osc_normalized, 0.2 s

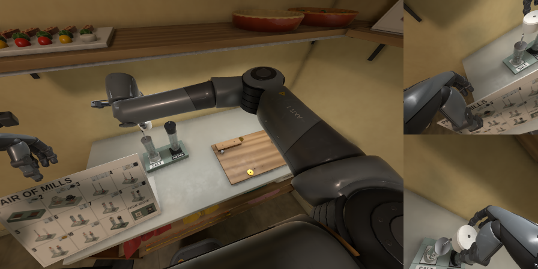R 609 89 305, 1 0 -100, 99 -15 1, 33, tips 16 12 123, 26 77 125, 6 45 64, -14 43 56. L 434 356 337, -34 -9 -94, -90 -26 35, 59, tips 17 -9 124, 27 -85 125, 6 -85 125, -16 -85 121. Base. Head -16 47. Camera 127 -22 678, 66 -19 -73, -28 -96 0

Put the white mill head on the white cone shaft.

[-0.001, 0.030, -0.008, 0.000, 0.000, 0.000, 0.64, 0.000, 0.000, 0.000, 0.000, 0.000, 0.000, 0.000, 0.000, 0.000, 0.000, 0.000, 0.000, 0.000, 0.000, 0.000, 0.000, 0.000, 0.000, -0.25, 0.000, 0.000, 0.000, 0.000, 0.000, 0.000, 0.000, 0.000, 0.000, 0.000, 0.000, 0.000, 0.000, 0.000, 0.000, 0.000, 0.000]
